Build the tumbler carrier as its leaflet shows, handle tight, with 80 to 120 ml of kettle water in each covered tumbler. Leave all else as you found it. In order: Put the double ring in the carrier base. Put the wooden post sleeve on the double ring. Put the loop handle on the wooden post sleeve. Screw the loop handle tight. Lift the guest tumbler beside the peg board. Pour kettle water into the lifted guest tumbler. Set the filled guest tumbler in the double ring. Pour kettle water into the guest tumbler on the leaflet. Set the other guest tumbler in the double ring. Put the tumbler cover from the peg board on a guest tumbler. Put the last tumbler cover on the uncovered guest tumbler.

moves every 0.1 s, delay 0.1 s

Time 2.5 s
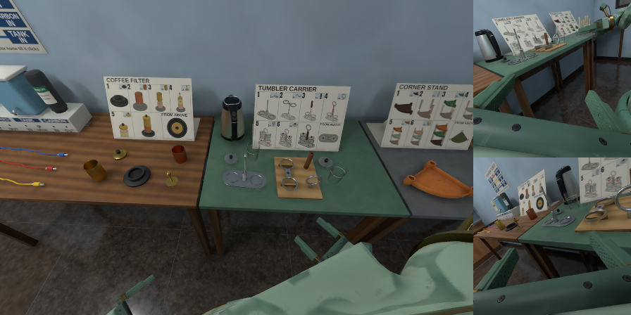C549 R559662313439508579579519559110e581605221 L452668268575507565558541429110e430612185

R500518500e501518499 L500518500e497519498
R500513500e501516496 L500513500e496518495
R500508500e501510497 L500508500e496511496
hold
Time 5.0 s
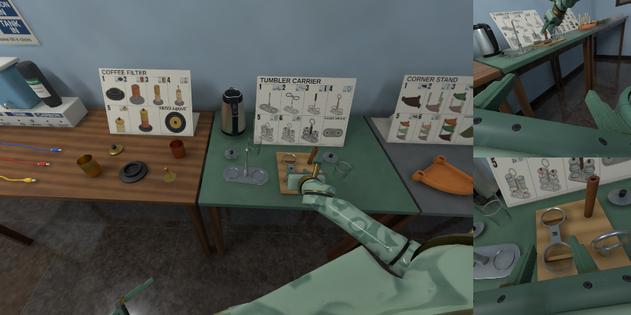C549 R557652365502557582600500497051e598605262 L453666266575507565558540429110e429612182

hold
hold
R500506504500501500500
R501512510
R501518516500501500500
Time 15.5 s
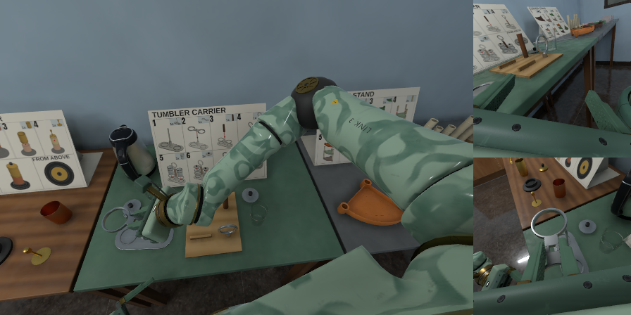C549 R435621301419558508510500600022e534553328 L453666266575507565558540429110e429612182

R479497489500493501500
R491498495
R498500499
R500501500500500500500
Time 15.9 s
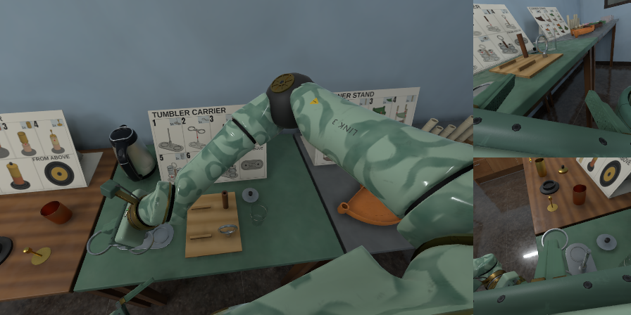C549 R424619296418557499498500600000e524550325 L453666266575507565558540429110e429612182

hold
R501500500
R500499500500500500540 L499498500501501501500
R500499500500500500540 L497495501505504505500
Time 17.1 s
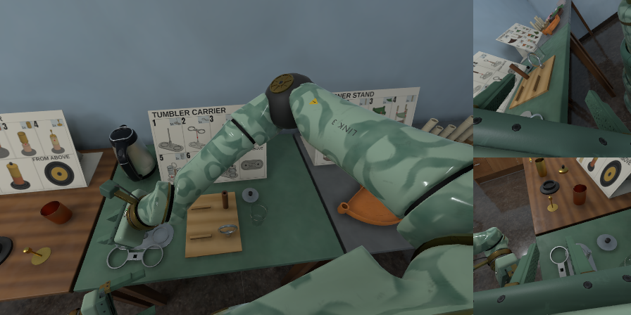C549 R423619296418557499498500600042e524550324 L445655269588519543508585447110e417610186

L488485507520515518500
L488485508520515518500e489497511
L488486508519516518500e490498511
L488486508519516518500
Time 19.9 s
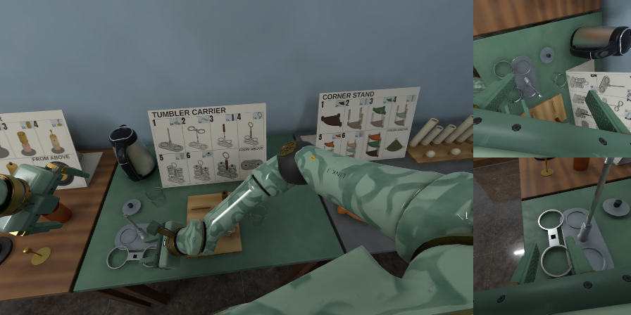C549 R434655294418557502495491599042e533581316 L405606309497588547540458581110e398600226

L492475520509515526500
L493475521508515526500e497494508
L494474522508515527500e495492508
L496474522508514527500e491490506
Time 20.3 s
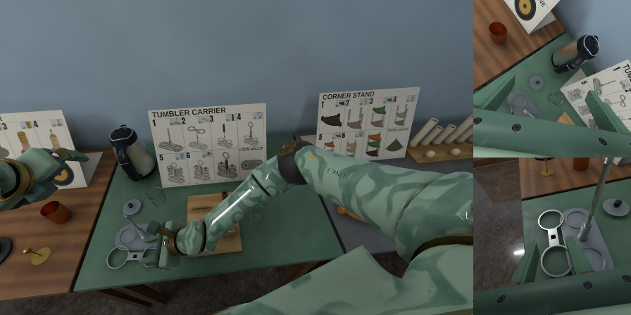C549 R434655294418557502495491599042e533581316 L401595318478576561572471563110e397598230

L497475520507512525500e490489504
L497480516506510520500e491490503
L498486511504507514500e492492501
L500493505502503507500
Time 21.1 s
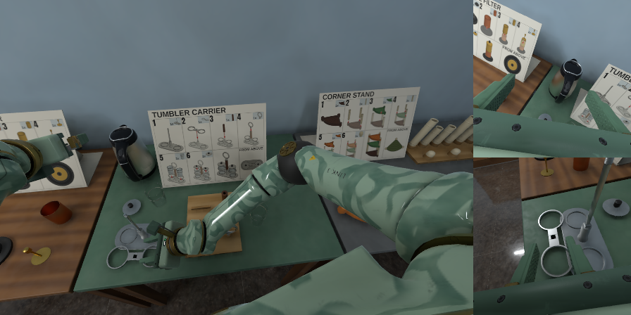C549 R434655294418557502495491599042e533581316 L399584329464556575590500543110e392592233

R491511500
R484518500500501500500
R480522499
R480520500
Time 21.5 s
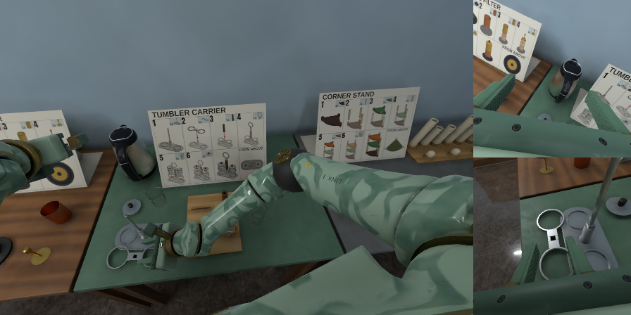C549 R432659294418557502496491599042e530585312 L399584328464556575590500543110e392592233

R481516500
R485512500
R489508500
R494504500
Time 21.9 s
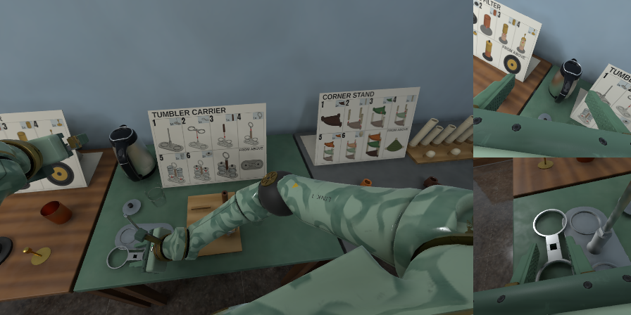C549 R423667294418557502496491600042e523591303 L399584328465556575590500543110e393592233

hold
hold
hold
R500499500500500500460
R500499500500500500460
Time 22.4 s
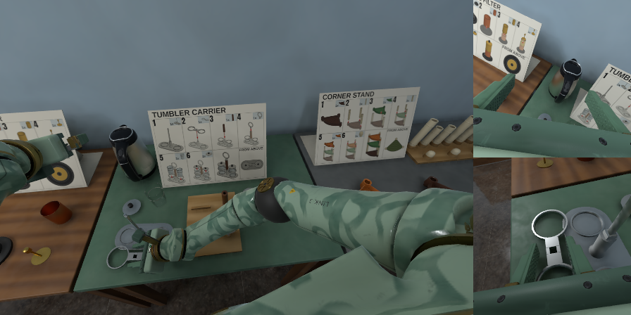C549 R421669294418557502496491600042e522592301 L399584329465556575590500543110e392592233

R500500500500500500467
hold
hold
hold
R500491500
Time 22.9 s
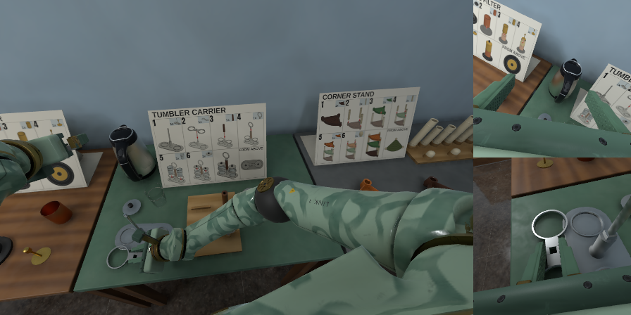C549 R421669294418557502496491600021e522592301 L399584329465556575590500543110e392592233

R500481500
R501471500499500500500
R502464501
R502456501498500500500
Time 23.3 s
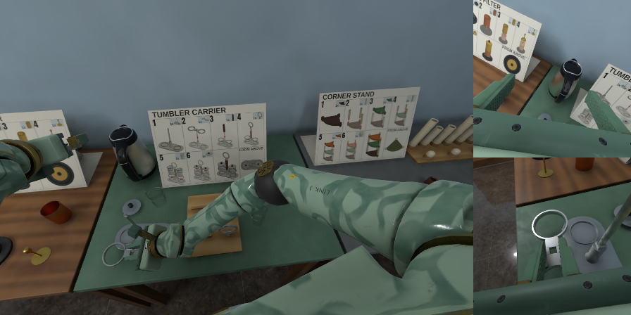C549 R421660295418557502497492600021e522585307 L399584329465556575590500543110e393592233

R502450501497500500500
R502447502496500500500
R502446501496501500500
R502448501497501500500
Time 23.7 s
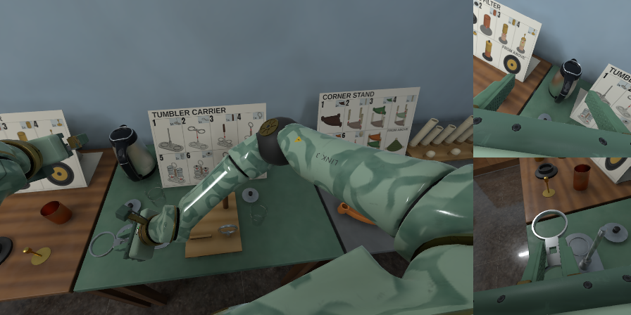C549 R422638295418558500497496600021e522568318 L399584329465556575590500543110e393592233

R501453501497500500500
R500463501
R500475501498500500500
R500487500
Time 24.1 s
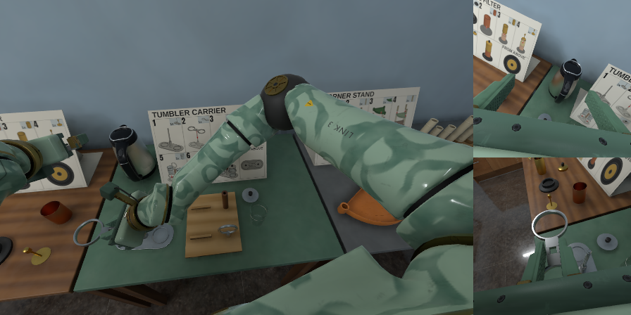C549 R423621296418558499498500600021e522550323 L399584329465556575590500543110e392592233

hold
hold
hold
R501502507500501500500
R501505515501502501500
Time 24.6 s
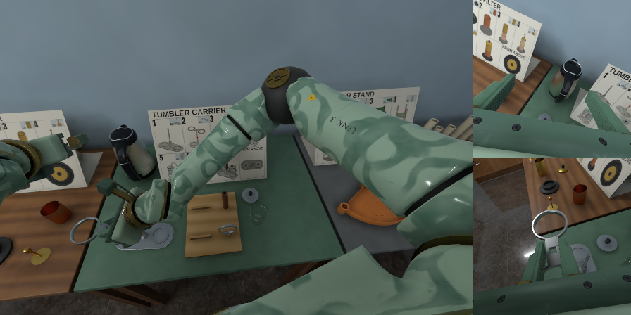C549 R422619296419558498498501600021e522547324 L399584328465556575590500543110e393592233

R502509524501503501500
R502512529500504500500
R502512525500504500500
R502510517
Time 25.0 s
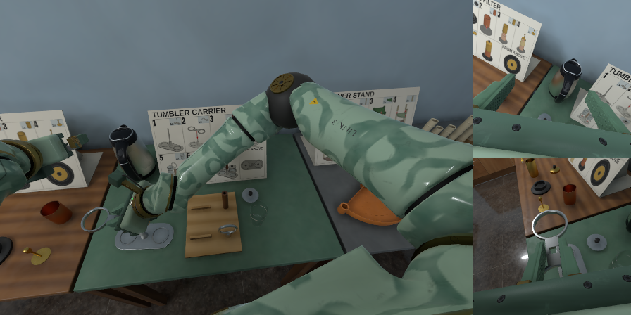C549 R423623306418558502502500600021e525550325 L399584328465556575590500543110e392592233

R501508508501501501500
R501507502
R500506500
R500505500
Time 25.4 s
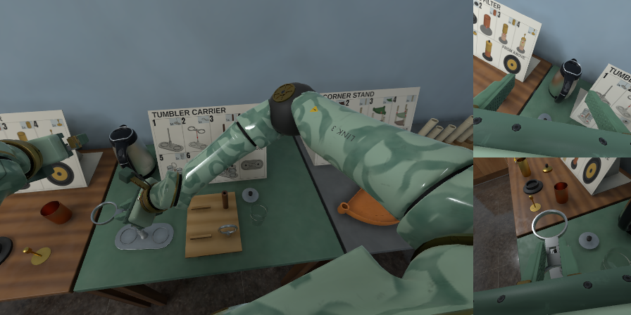C549 R423627310418557504504499600021e526555324 L399584329465556575590500543110e393592233

R500505499
R501506499
L500500500
hold
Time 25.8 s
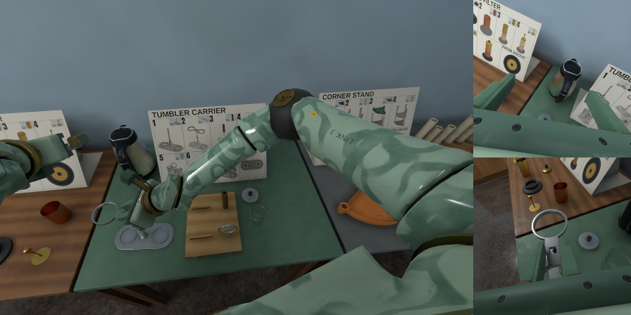C549 R423628311417556504505499600021e526557324 L399584329465556575590500543110e392592233

hold
hold
R500498500
R500492500
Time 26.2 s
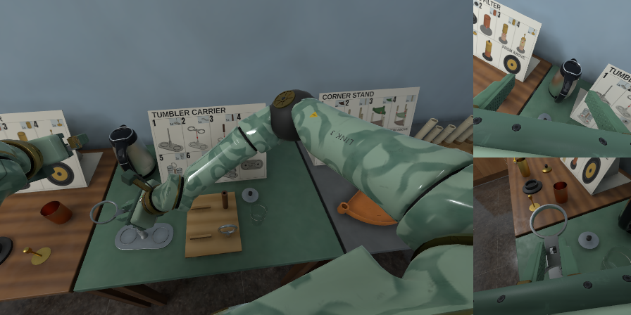C549 R423629311417556504505499600021e527557324 L399584329465556575590500543110e392592233

R498493501500500491500
R498499501499500483500
R499501502499500486500
R500502502
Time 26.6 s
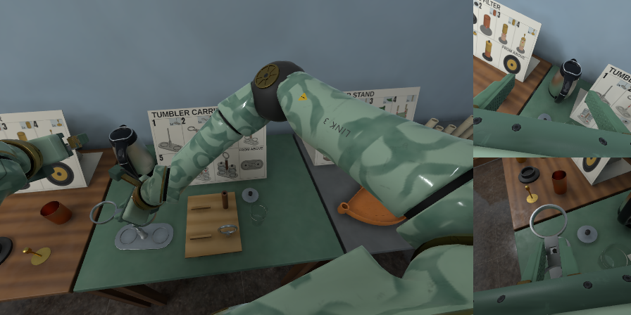C549 R423627311427568503504500600021e518544322 L399584329465556575590500543110e393592233

R501504501
R501504501
R500504500
R501505500
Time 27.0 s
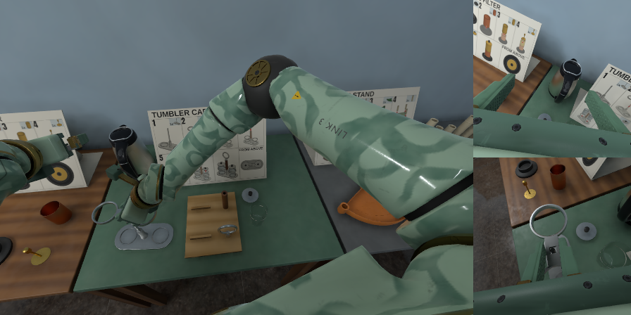C549 R422629311428570503504500600021e514541320 L399584329465556575590500543110e392592233

R501504500
R501500500
hold
hold
R500508499500501499500
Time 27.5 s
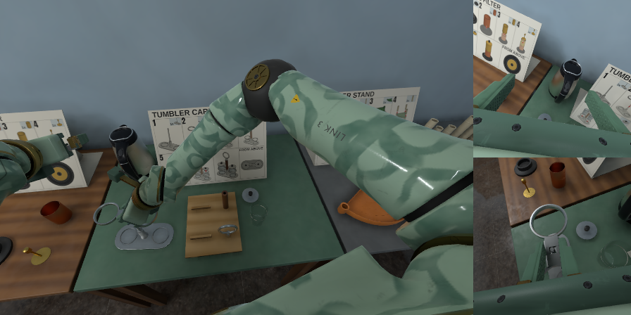C549 R423630311429570503504500600021e514543320 L399584329465556575590500543110e393592233

R500519499
R500530499
R500536499501500500500
R500538499
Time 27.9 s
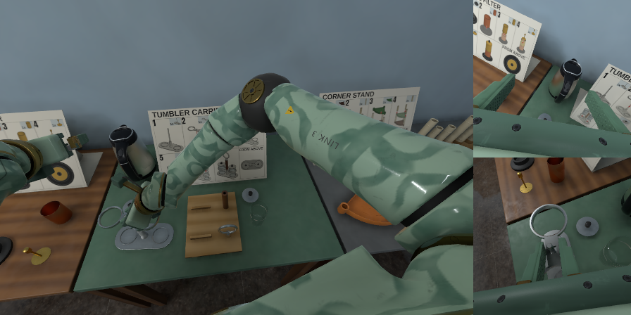C549 R423638311429571504505500600021e513549318 L399584329465556575590500543110e393592233

R500535499
R501527499
R501518500
R501512499
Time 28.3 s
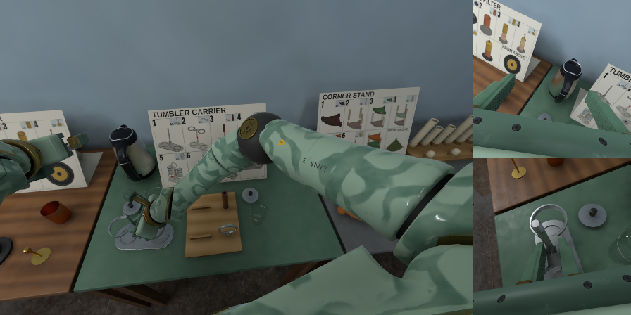C549 R422652311430571504505499600021e513564314 L399584329465556575590500543110e393592233

R500509499
R501505500
R501501500
hold
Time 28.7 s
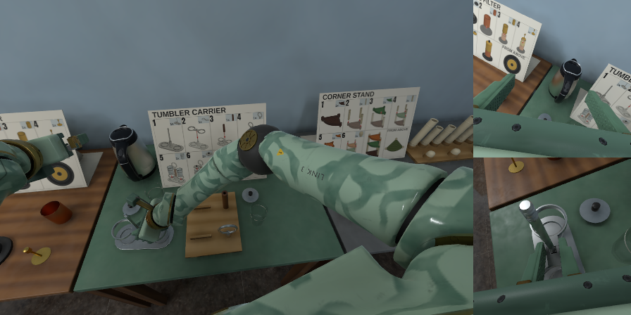C549 R422657311429571504505499600021e513568313 L399584329465556575590500543110e393592233

hold
R501500500500496499500
R501500500500493499500
R501500500500495500500
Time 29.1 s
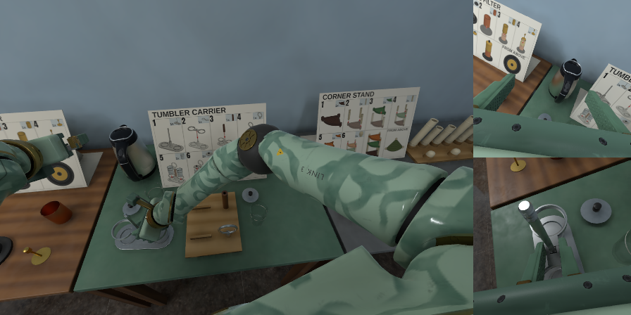C549 R422657311429571502503499600021e513568313 L399584329465556575590500543110e393592233

hold
hold
R500500500500500500519 L501500500500500500460
L501500500500500500460
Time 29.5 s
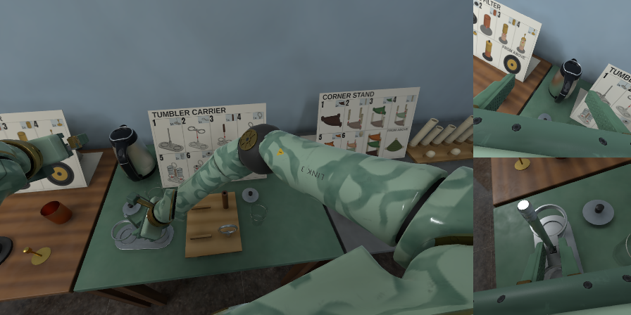C549 R423657311429571499498500600021e513568313 L399584329465556575590500543110e393592233

L500499500500500500460
L500499499500500500470
hold
hold
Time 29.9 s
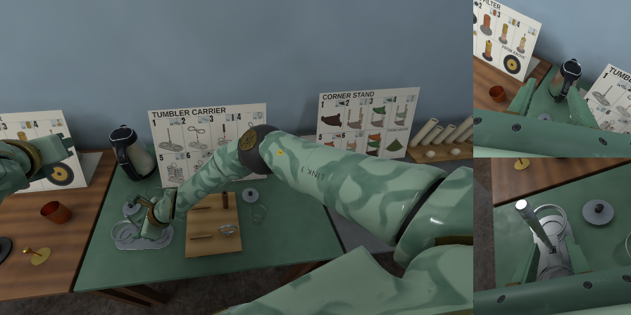C549 R423658311429571499498500600040e513568313 L399584329465556575590500543050e393592233

R501498499
R506493499
R512485500
R518473501
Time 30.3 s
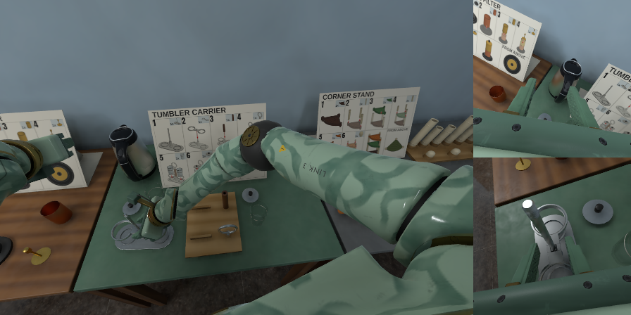C549 R424656311429571499498500600040e514567314 L399584329465556575590500543050e393592233

R521464503500501500500 L502500500501500500500
R526462513500507501500 L508503499503502499500
R531465523500513502500e537477522 L517506498506505498500
R534468528500517502500e542484519 L529511498510509498500
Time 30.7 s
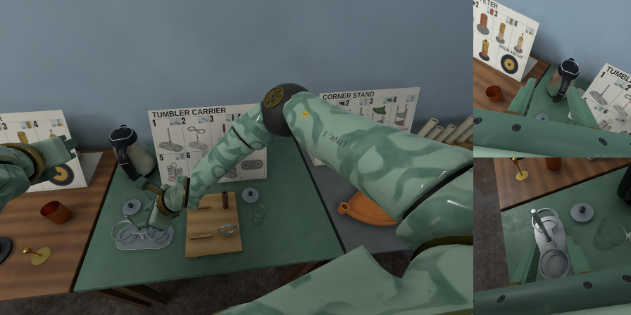C549 R434641315429570505506499600040e523554323 L401585328467554577591497541050e393593232

R535469530501518502500e541485515 L538516498513513497500
R535470531501518503500e540485512 L544519498514517497500
R535470531501518503500 L548521498513520498500
R536470531502518503500 L549524499512522500500
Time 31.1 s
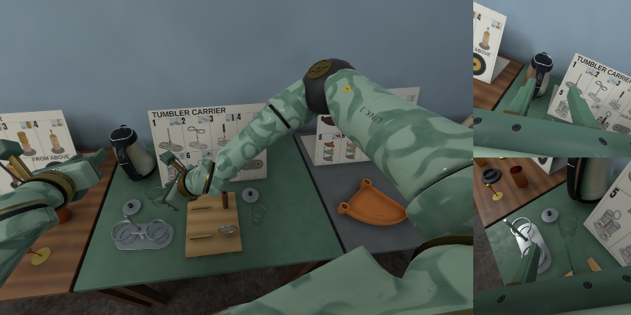C549 R449627328430567524532499595040e541547330 L418592328487540591597487520050e393597221

R537470531502518502500 L549526499510524501500
R537470532502518502500 L549527499508525502500
R536469532502519502500 L549528500506526503500e496496502
R537470531502519502500 L548530501503526505500e493491514
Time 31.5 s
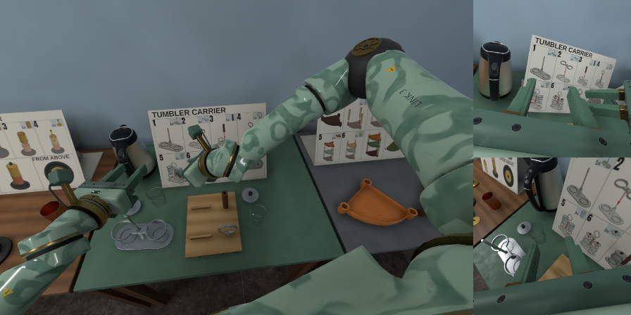C549 R465614341437564544556498583040e557540332 L439604327519527594598488484050e393598214

R537470531502518503500 L547531502500526506500
R538470531502518503500 L546532502498526507500
R538470531502519502500 L545534501496525508500
R538469531502519502500 L544535501493525510500
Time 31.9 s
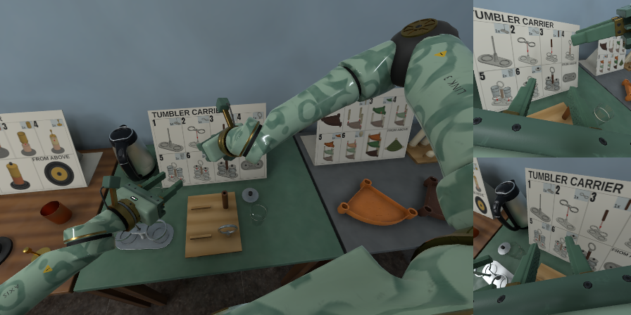C549 R481601354448560561576499565040e571533331 L460617328550530581586496449050e389593224

R538469531502519502500 L542536501491524511500
R537471529502518502500 L538534502490521513500
R534474526502516502500e516487492 L533531502490518513500
R526480519501512501500 L522524501492513511500
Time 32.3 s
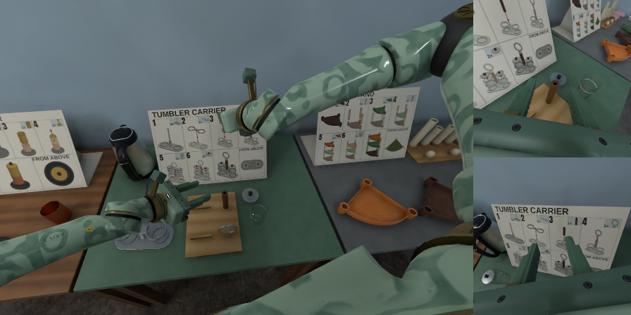C549 R497588367464557574590500543040e581528327 L477632329567548557565500424050e391577250

R517486513501509500500 L513515501494509508500
R508493506 L506507500
hold
hold
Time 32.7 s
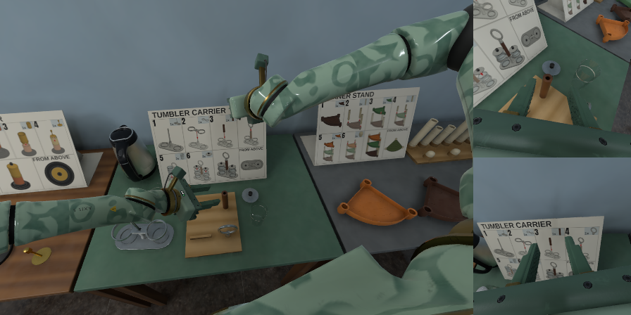C549 R503584372472556578594500534040e585525325 L482639329568557546556500417050e400565266

R500499499 L501499499
hold
hold
hold
hold
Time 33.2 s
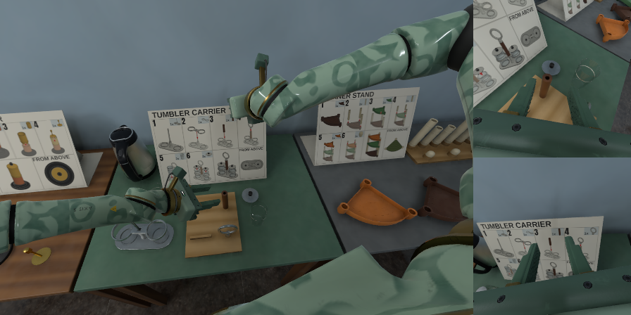C549 R503584372472556578594500533040e585525325 L482638329568557546556500417050e400565266

L501499499
hold
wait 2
L502506503
L504513506
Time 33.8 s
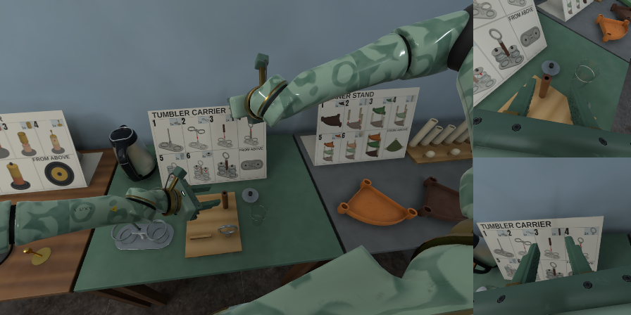C549 R503584372472556578594500533040e585525325 L482638329568557546556500417050e400565266

L507520510
L510524512
L513521512
L513517510500501501500
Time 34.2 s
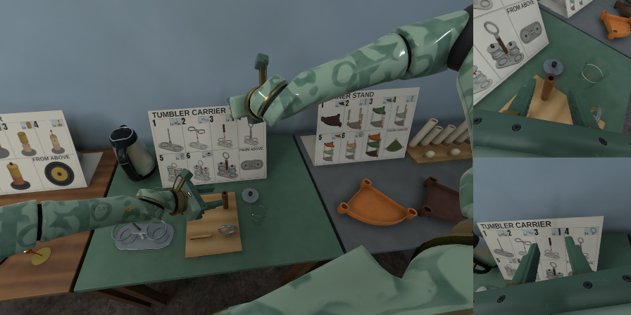C549 R503584372472556578594500533040e585525325 L485645333568557546556500417050e407569269

L511512508
L509508506
L505504503500499500500
L502501501
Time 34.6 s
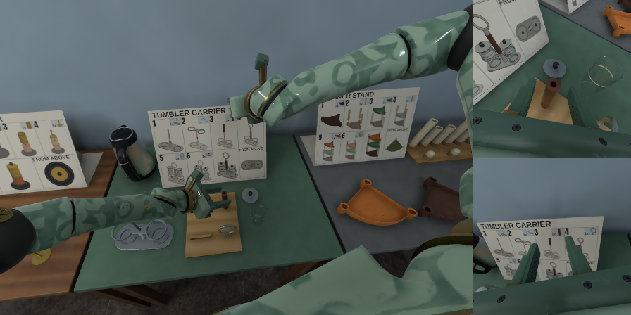C549 R503584372472556578594500533040e585525325 L490652337568558545555500417050e416572273

hold
hold
L500499500500500500460
L500499500500500500460
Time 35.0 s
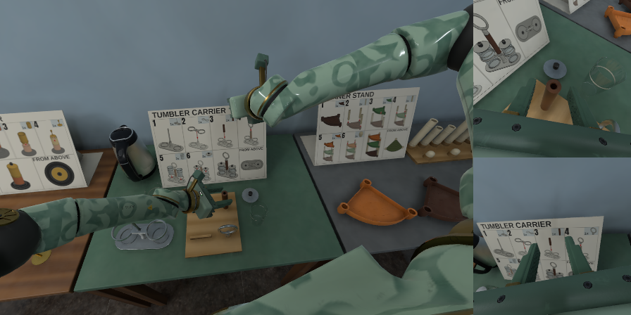C549 R503584372472556578594500533040e585525325 L491653338568558546556500417050e417573273

L500499500500500500460
L500500499500500500480
hold
hold
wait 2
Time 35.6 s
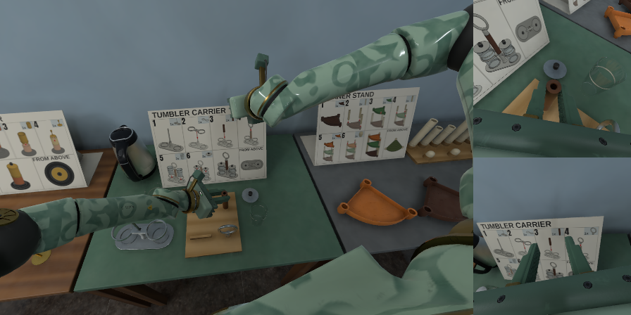C549 R503584372472556578594500533040e585525325 L491653338568557546556500417019e417573273

hold
L499500499
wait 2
L500500500
L500499500
L500492500
L499482499
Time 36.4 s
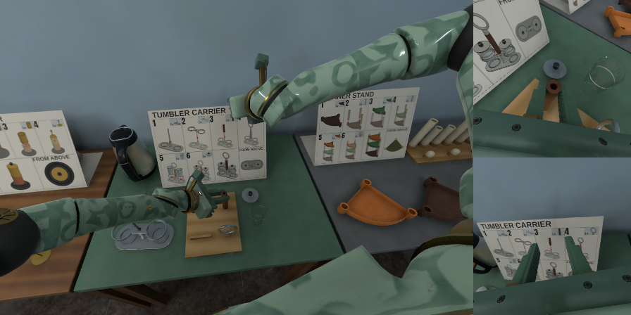C549 R503584372472556578594500533040e585525325 L491653337568557545556500417019e417573273

L497472498
L493466495500499500500
L483464488500497500500
L473464482501495500500e456490476
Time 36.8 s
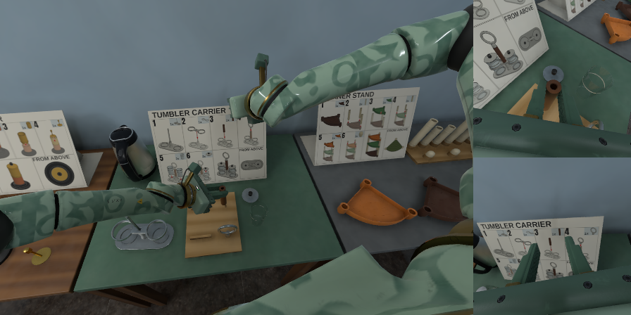C549 R503584372472556578594500534040e585525325 L489642337567558546557500418019e410566272

L469464479501494499500e455492470
L468465478500494499500e459491468
L466467479500494499500
L465469478500493500500
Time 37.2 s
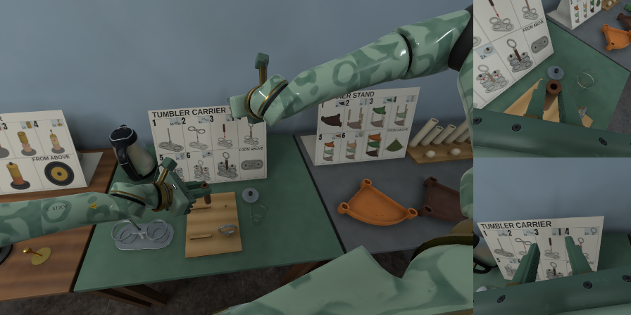C549 R503584371472556578594500534040e585525325 L476626328563558552564500423019e391561260

L462473478500491500500
L459478477500490499500
L457483476500489499500
L456487475500488500500
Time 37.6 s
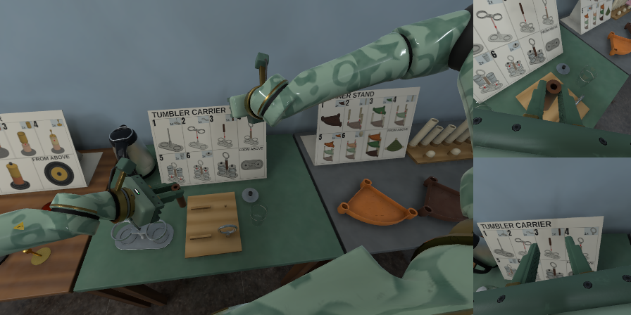C549 R503584371472556578594500534040e585525325 L462615320557558559572500430019e377556243

L458491475500489500500
L462493477500490500500
L472496482500493500500
L482498488500495500500
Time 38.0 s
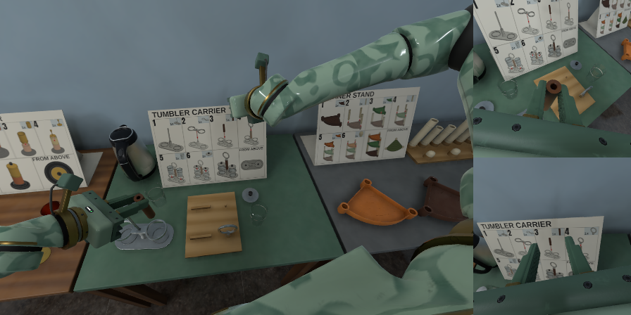C549 R503584372472556578594500534040e585525325 L442610308545557568583500444019e369554222

L491499495
L497500499
hold
hold
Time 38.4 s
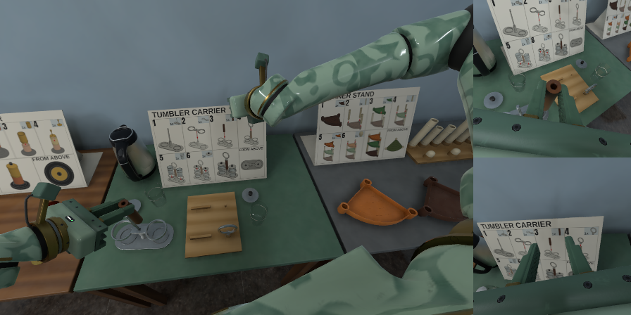C549 R503584371472556578594500534040e585525325 L437609305542557570586500448019e368553216

L493499502
L486499505
L478500509
L473500512
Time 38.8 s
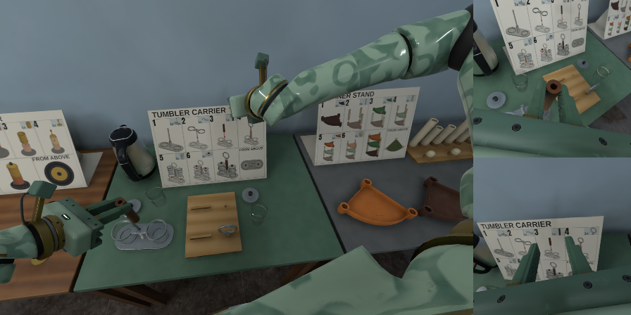C549 R503584371472556578594500533040e585525325 L434609306542557570586500448019e368551216

L477501510
L484503507
L492505503
L498507501499500500500
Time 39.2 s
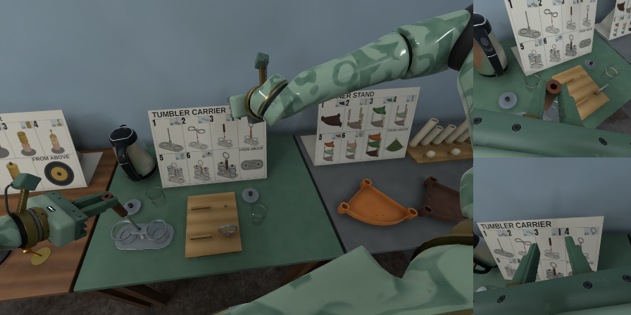C549 R503584371472556578594500533040e585525325 L426610310542557570586500448019e367546217

L500506500
L500506499
L500506499
L500505500
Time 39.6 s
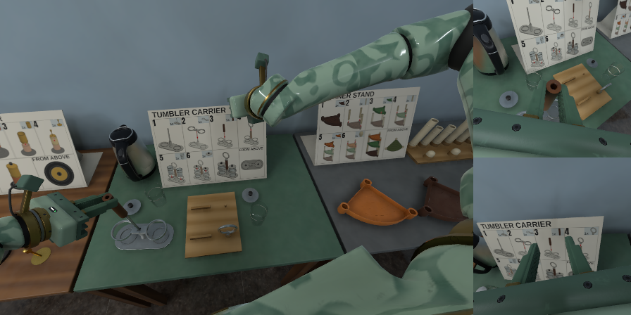C549 R503584371472556578594500533040e585525325 L424612310543557570586500448019e367547218

hold
hold
hold
L500498499
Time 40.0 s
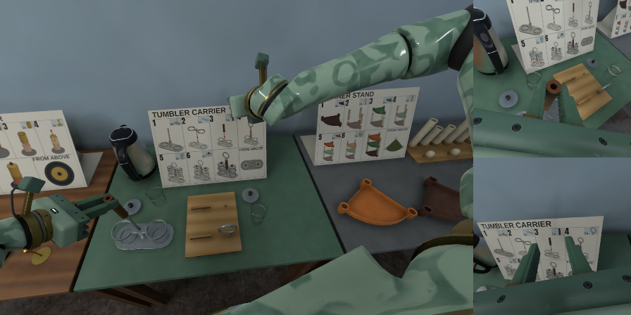C549 R503584372472556578594500533040e585525325 L424613311543557570586500448019e367547218

L500493499500500500500
L500493502
L499498504499500500500
L499502503
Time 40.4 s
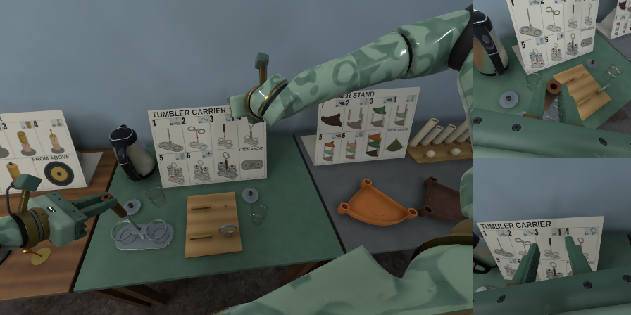C549 R503584371472556578594500534040e585525325 L424611310543557570586500448019e367546218

L500504501
L500505500
L500505500500500499500
L500504500
